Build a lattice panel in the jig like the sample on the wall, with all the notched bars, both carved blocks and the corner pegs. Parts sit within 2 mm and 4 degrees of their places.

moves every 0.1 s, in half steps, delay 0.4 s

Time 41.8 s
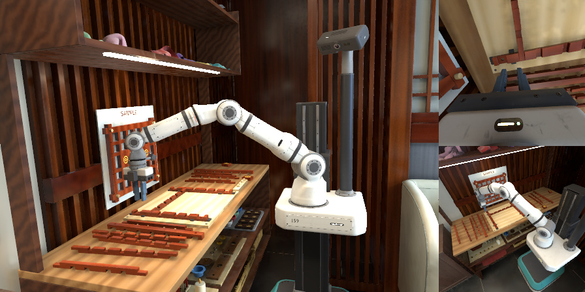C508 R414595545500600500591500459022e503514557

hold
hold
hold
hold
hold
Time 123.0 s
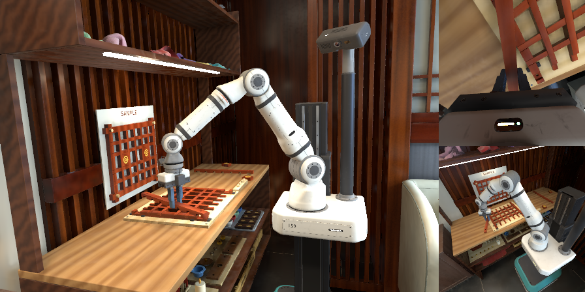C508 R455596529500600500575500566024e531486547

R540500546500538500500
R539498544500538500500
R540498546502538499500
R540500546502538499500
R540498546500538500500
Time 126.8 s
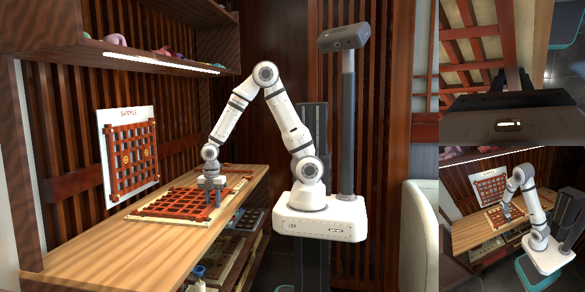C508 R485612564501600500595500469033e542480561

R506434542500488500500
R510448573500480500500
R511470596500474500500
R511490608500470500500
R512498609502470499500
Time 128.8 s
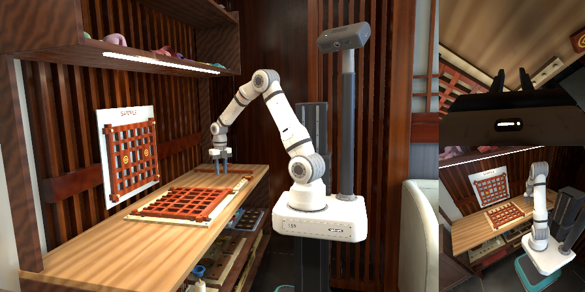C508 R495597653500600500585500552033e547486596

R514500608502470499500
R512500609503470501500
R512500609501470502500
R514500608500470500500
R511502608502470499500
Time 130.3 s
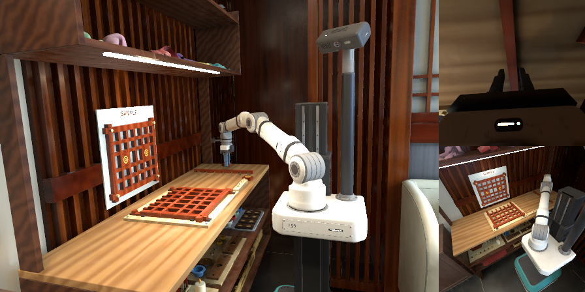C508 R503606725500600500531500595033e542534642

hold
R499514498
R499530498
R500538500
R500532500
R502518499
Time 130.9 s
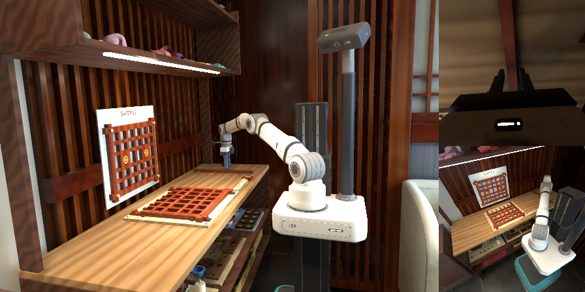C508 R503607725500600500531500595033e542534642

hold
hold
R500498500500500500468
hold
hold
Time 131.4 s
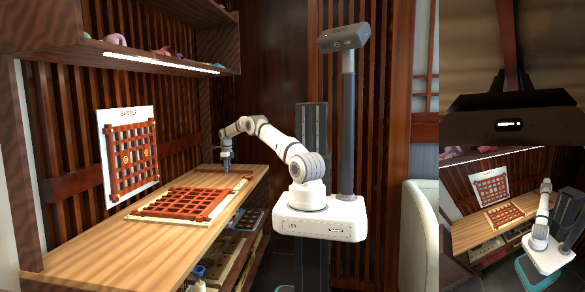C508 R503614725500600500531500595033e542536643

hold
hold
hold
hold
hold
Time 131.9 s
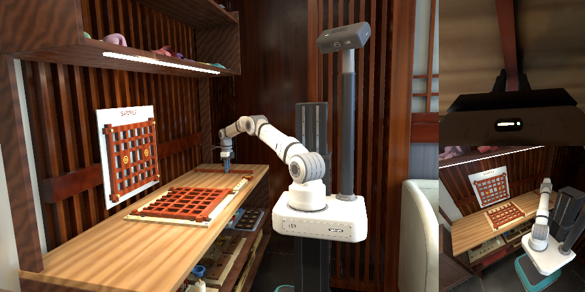C508 R503614725500600500531500595024e542536643

R500480500
R499456498
R492426488501496502500
R482414473500490500500
R468432447500478500500
R451462422500468500500
R445484409500462500500
R443492406498462501500
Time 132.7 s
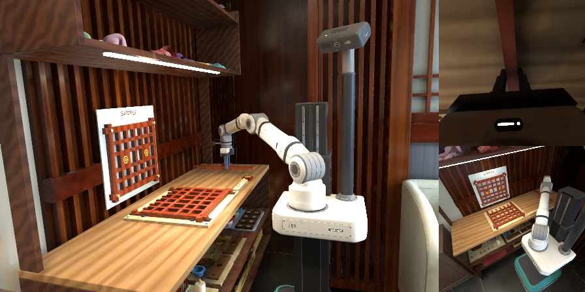C508 R502604724500600500529500596024e542529640

R444498408498462501500
R442500409500462500500
R442500409500462500500
R442498409500462500500
R444498408498462501500
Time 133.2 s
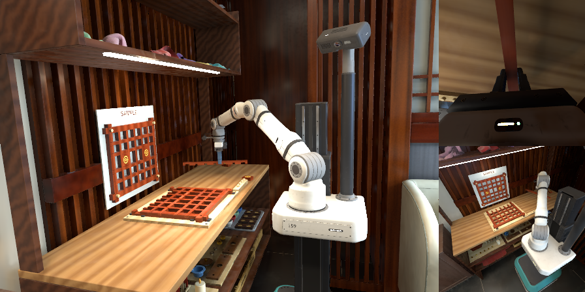C508 R489596703500600500499500600024e537512626

R444498408498462501500
R442498409500462500500
R442498409500462500500
R442500409500462500500
R445500409498462501500
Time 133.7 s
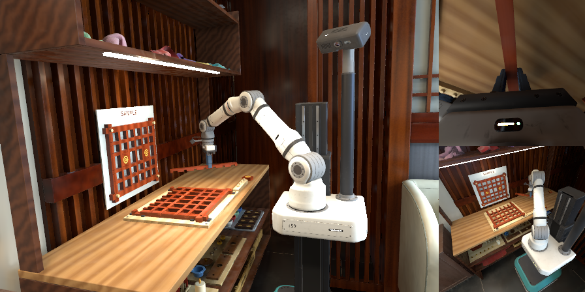C508 R474596679500600500464500593024e532504612

R444498408498462501500
R442498409500462500500
R442500409500462500500
R442500409500462500500
R443498406498462501500
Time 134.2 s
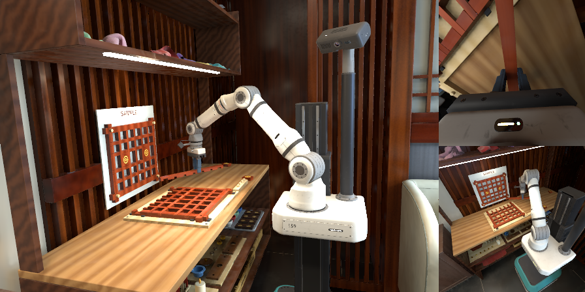C508 R460596655500600500434500575024e526500600

R442498404498464501500
R439498404500468500500
R439500404500472500500
R441502403500480500500
R443504406498490501500
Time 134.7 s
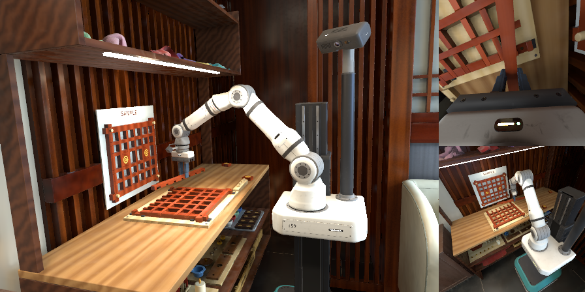C508 R445596630500600500412500548024e519500589

R452516419498496501500
R462532439
R478538467
R491534487
R500522500
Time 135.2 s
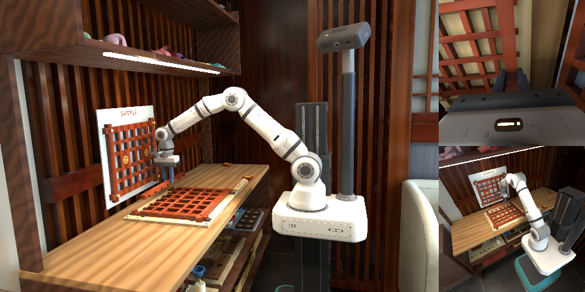C508 R429597605500600500405500531024e511504579

R501510502
R500502500
hold
hold
hold
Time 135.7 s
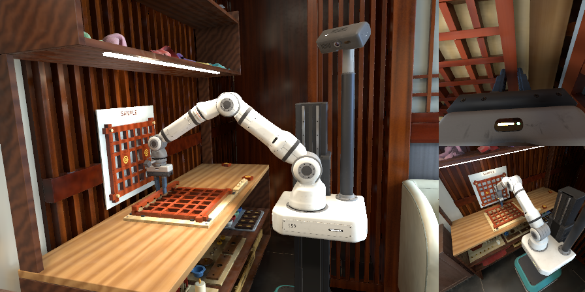C508 R425605599500600500405500531024e507507578

hold
R501500502
R501502502
R501506502
R500510500
R500512500
R502514499
R502516499
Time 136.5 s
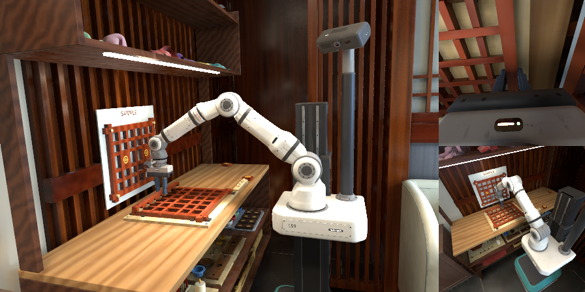C508 R425606599500600500405500531024e507507578

R500516500
R500514500
R500512500500500500510
R500506500500500500509
hold
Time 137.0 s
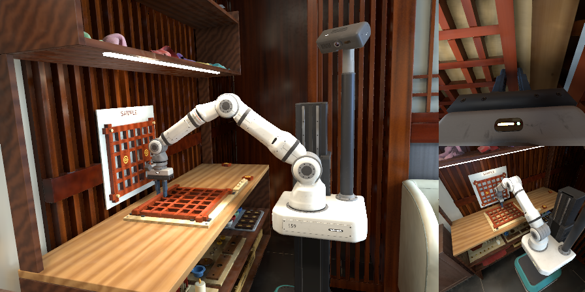C508 R426610599500600500405500531024e506509578

hold
hold
hold
hold
hold
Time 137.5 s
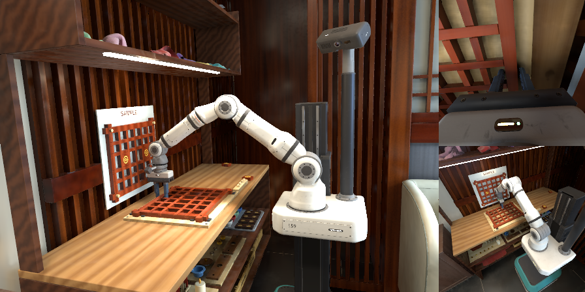C508 R425612599500600500405500531033e505509578

R500480500
R504458502500500500529
R519438514
R539434530500502500500
R562450547500504500500
R580474560500506500500
R589492566500506500500
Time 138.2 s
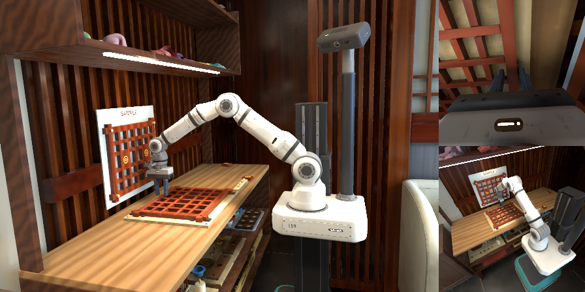C508 R427604600500600500405500531042e508506578

R590496568500504500500
R589498566502504499500
R590500568501506497500
R590500568499506498500
R590500568500506500500
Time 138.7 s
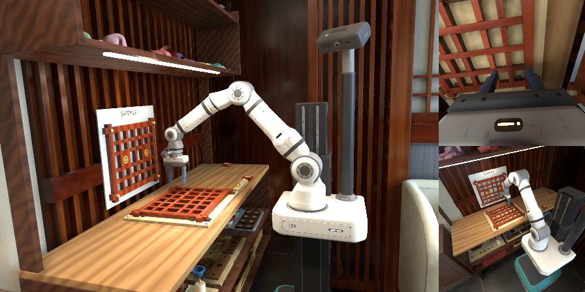C508 R447597615499600500406499535062e523494583

R587498567
R587500567502504499500
R588500569501506497500
R590500568501506497500
R591500565500506500500
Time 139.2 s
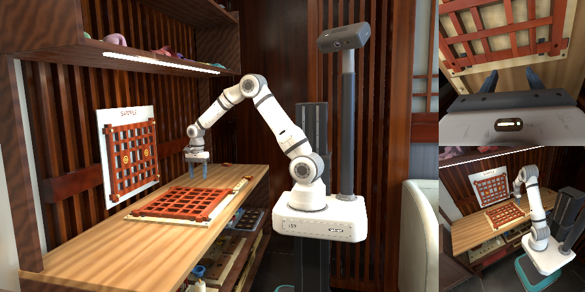C508 R470597633499600500408499539062e536488589

R589500566500506500500
R590498568
R588498569502504499500
R589500566502506499500
R589500566502506499500
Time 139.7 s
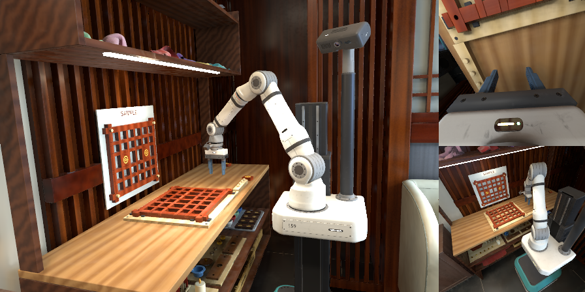C508 R494597651499600500410500544062e546486595

R586502565499504498500
R583506565499504498500
R575516559502506499500
R564528546
R538536528
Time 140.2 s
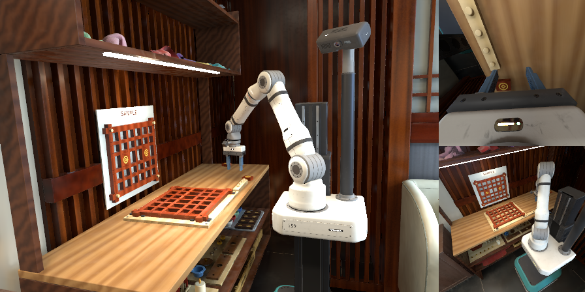C508 R517597669500600500412500548062e556486602

R515536512
R503524501
hold
hold
hold
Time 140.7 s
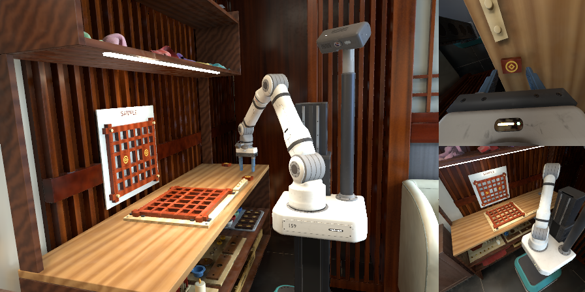C508 R530605679500600500413500550062e559490611

hold
R500512500
R500524500
R500530500
R500526500
R500514500
R500506500
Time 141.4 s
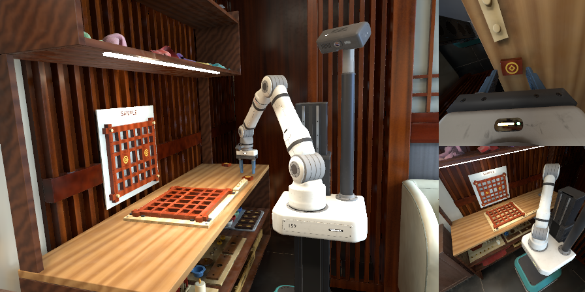C508 R530607679500600500413500550062e558491612

hold
R499500498500500500460
R500500500500500500460
R500500500500500500460
R500500500500500500460
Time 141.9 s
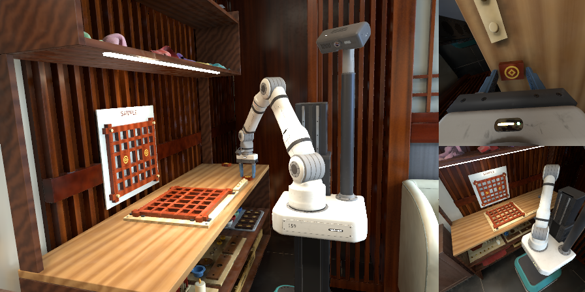C508 R530612679500600500413500550062e558492614

R500498500500500500460
R500498500500500500490
R500500500500500500490
R499500498500500500490
hold
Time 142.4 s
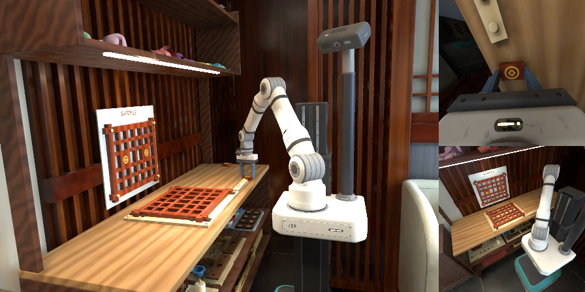C508 R530612679500600500413500550052e558492614

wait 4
R500480500
R499456498
R494428492500498500500
R482418480
R459432455500496500500
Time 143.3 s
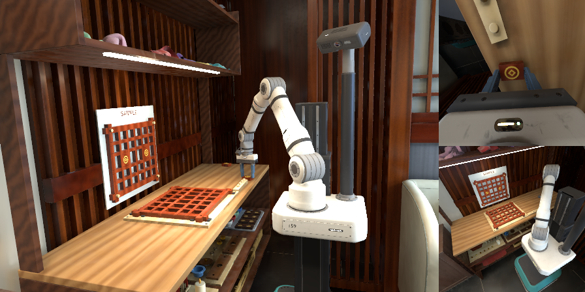C508 R530612679500600500413500550052e558492613

R438460431500494500500
R426482417500494500500
R425494415498494501500
R425500415498494501500
R425500415498494501500
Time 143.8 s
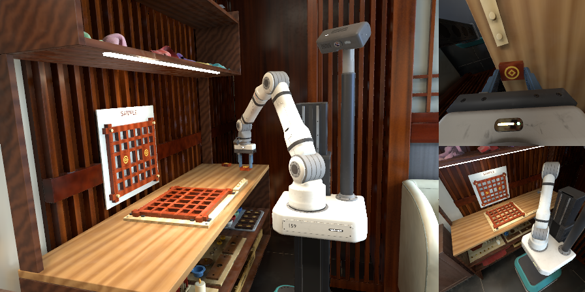C508 R524595672500600501412500548052e559484601

R423500416500494500500
R423500416500494500500
R423500416498492501500
R425500415498492501500
R425500415498494501500
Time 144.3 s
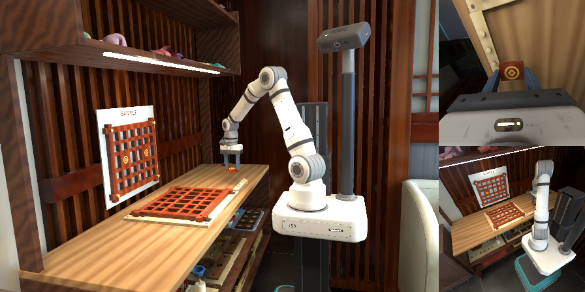C508 R505594650500600500410500543052e553482590

R425500415498494501500
R425500415498494501500
R423500416500494500500
R426502420500494500500
R432508423498494501500
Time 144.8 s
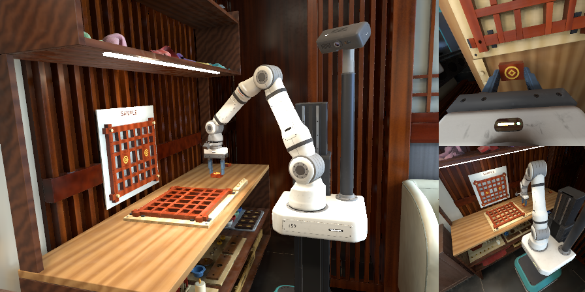C508 R485594628500600500407500538052e546482582

R443520435498494501500
R455530450
R472536473
R491532489
R500522500
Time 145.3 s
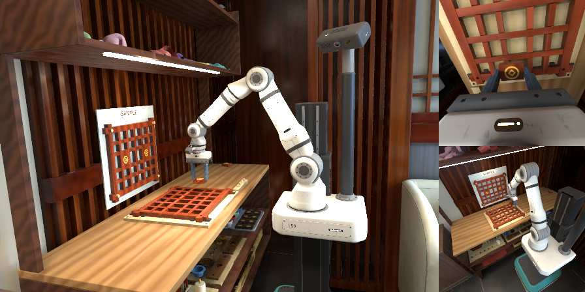C508 R466595606500600500405500532052e536484576

R501512502
R500504500
hold
R500498500500498500500
hold
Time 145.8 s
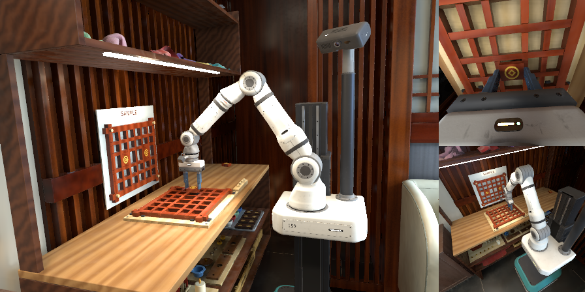C508 R462602601500600500405500531052e531487576

hold
R500502500
R500504500500498500500
R503506501
R503508501
R500512500
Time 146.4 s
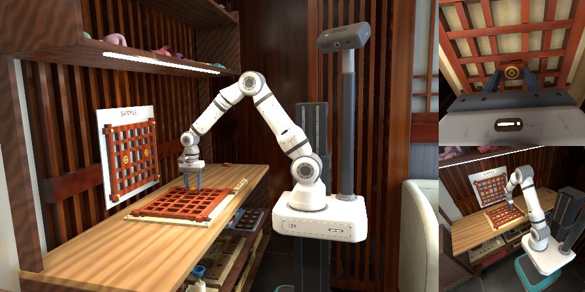C508 R462603601500600500405500530052e531487576

R497516499
R500516500
R500514500
hold
hold
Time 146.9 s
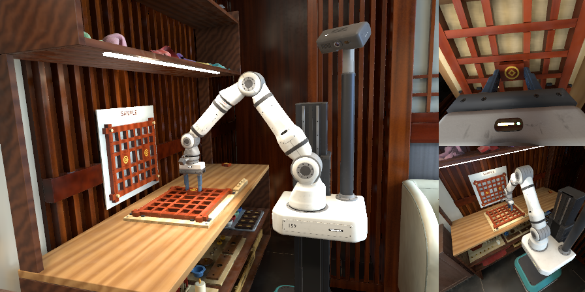C508 R462605601500600500404500530052e530488577

hold
R500500500498500501510
R500500500
R500500500500500500500
hold
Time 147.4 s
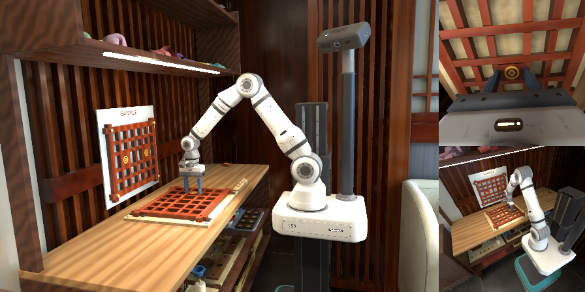C508 R462607601500600500404500530052e529489577

hold
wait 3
R500486500
R500470500
R502456499
R500450500
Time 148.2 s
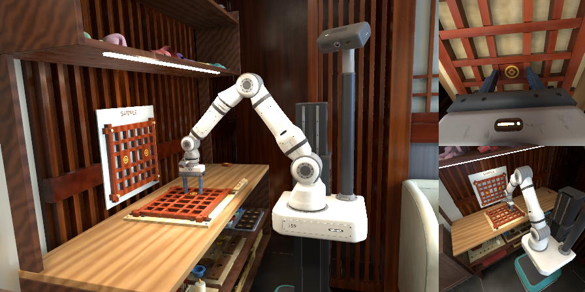C508 R462608601500600500404500530062e529489577

R500456500
R500468500
R500484500
hold
hold
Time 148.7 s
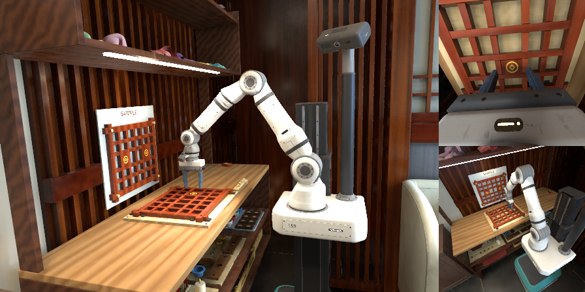C508 R462598601500600500404500530062e534486575

hold
B496500501
B489500502
B480500505
B472500507
B465500511
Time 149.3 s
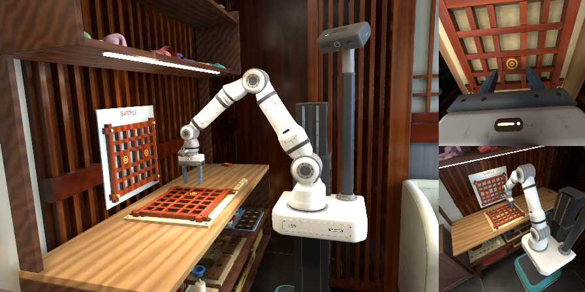C508 R462595601500600500404500530062e535485576

B459499514
B453499516
B449499516
B447499516
B446499517
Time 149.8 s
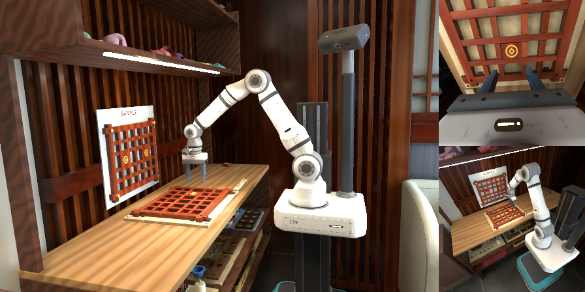C508 R466595613500600500404500529062e540485589

B447498516
B449498516
B452498514
R500500500 B457498511
B463497508
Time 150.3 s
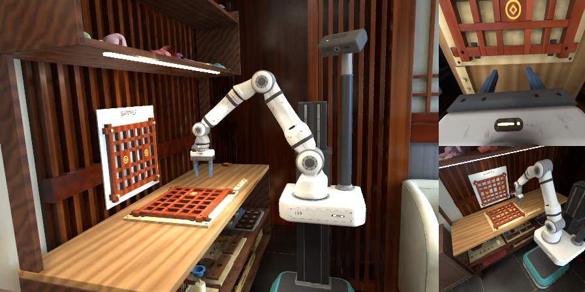C508 R474595633500600500403500525062e549485613

B470497505
B478497500
B486496497
hold
hold
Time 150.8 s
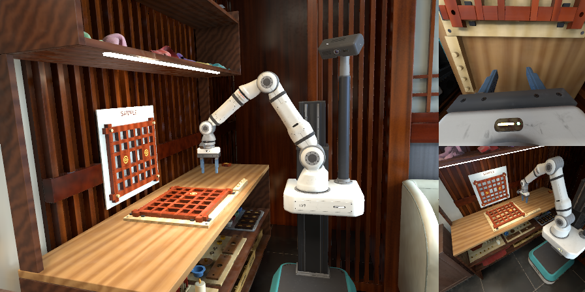C508 R481595648500600499402500520062e556485631

hold
hold
hold
hold
R499500503 B500500500
